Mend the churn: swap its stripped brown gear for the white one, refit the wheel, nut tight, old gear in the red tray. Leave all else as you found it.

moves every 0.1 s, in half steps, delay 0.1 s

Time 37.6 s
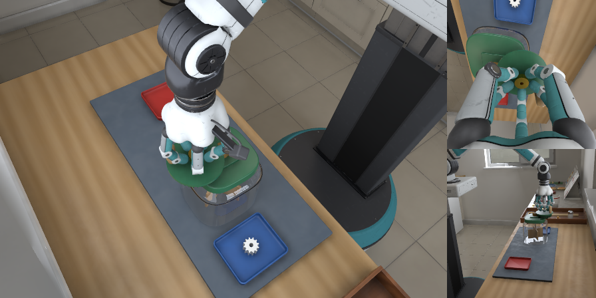C556 R495636335500600501404500529029t500477645i522494646m513518646r487519646l478493645e564515383

R501498504498604500500
R501498504498606500500
R501498504500606500500
R500498502500604500500
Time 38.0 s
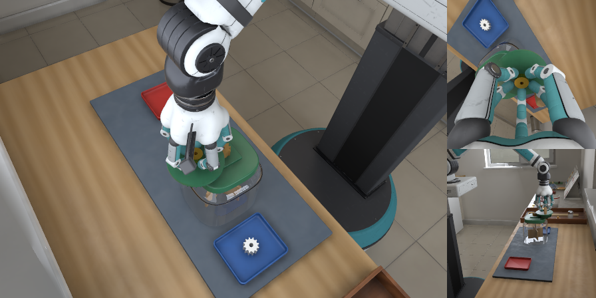C556 R495636335500600500454500589029t500477645i522494646m512517645r487519646l478493645e564514383

R502498502500604500500
R502498502500602500500
R503498504500584500500m500502500
R501498504500562500500
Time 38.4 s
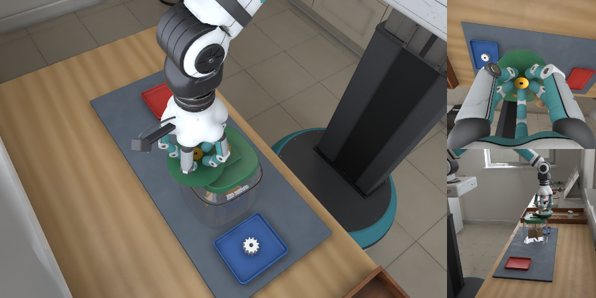C556 R495636335500600500529500596029t500477645i522494646m512518645r487519646l478493645e564515383

R500498502500534500500
hold
Rm500501501
hold
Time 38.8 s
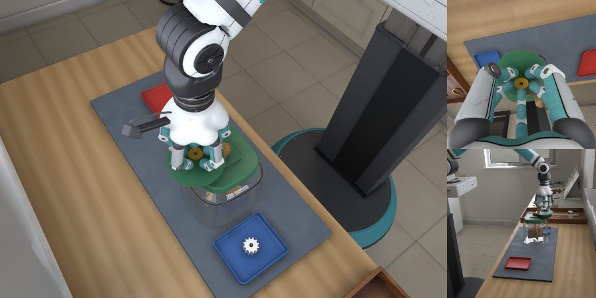C556 R495636335501600500548500587030t500477645i522494646m513519645r487519646l478493645e564515383

Rt500499501i499499501m501501502r499500501l499500501
Rt500503501i496500501m499498501r501498501l502501501
R501498504500498502500m498497501l503501501
R501498504500494502500t500504500i495501500m497496500r503497500l504501500
R502498502500490500500t500505500m496495500r503496500l505502500
R502498502500476500500t500502499i496501498m498497498r502498499l503501499
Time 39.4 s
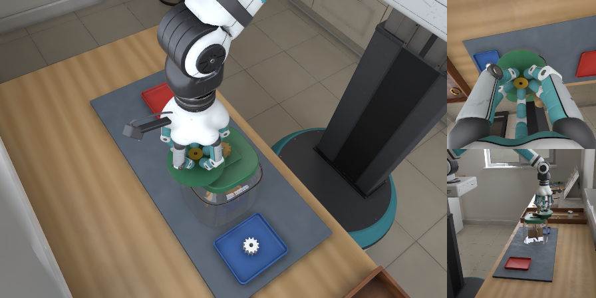C556 R495636336500600500546500589026t500479647i519494647m512517647r488517647l480493647e564515383

R502498502500458500500t500507496i489503493m494492494r505493495l509503495
R503498504500430500500t500511493i482505489m491487490r509487491l515505490
R500498502500408498500t500515492i478506487m489484488r511485489l519506488
R502496502500398498500t500514492i479506487l518506489
